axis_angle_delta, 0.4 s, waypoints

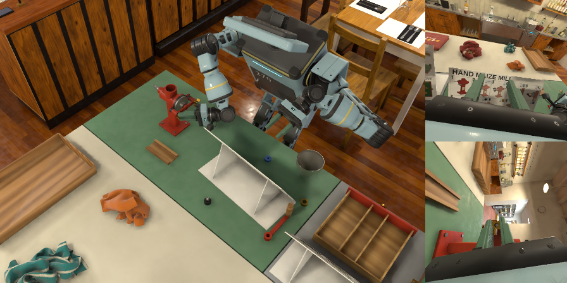R 575 -157 190, 66 -74 -11, 17 1 98, 16. L 504 280 364, 90 -17 -40, -18 -98 1, 49. Base. Camera 1407 793 1501, -48 -44 -76, -67 74 0

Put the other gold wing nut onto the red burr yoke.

right position: 0.0 -0.2 0.0; rotation: 0.08 -0.11 0.99 0.3; gripper: 0.1
left position: 0.0 0.0 0.0
base: 0.0 0.0 0.0
